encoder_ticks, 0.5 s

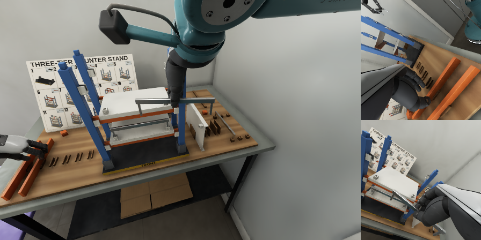R joints 147 31 -96 120 -90 89 -77, 460 -89 1118, 9 9 -99, 97 -25 6, 1, tips 18 41 122, 24 57 124, 5 57 123. L joints 83 52 -63 60 111 -74 -96, 628 361 879, 34 0 -94, 0 100 0, 25, tips 15 -27 124, 21 -67 125, 4 -67 125. Torso joints 213. Base. Head -16 38. Camera 192 -24 1279, 76 -22 -61, -27 -96 0
3715,2401,953,3408,1027,3061,1174,1,18,41,122,24,57,124,5,57,123,2997,2637,1328,2730,3310,1202,957,25,15,-27,124,21,-67,125,4,-67,125,213,0,0,2048,1867,2479

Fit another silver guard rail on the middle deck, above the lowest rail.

3606,2291,975,3171,964,2903,924,0,20,62,112,22,46,119,5,46,117,2997,2637,1328,2730,3310,1202,957,25,15,-27,124,21,-67,125,4,-67,125,213,0,0,2048,1867,2480
